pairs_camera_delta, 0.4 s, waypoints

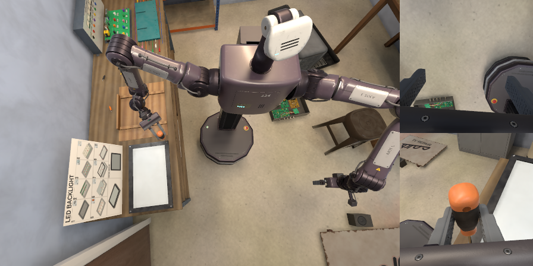R -218 12 994, 52 80 30, -80 58 -16, 32. L 675 269 948, 3 29 96, -100 -3 4, 110. Base. Camera 1903, -3 -29 -96

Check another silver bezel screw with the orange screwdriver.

R: position x=-2 y=-1 z=-6 rotation rx=+0.8 ry=-2.1 rz=-6.4 grip=-32 | L: position x=-2 y=+1 z=-1 rotation rx=+0.1 ry=+0.1 rz=+0.0 | base forward=+0 left=+0 turn_left=+0.0
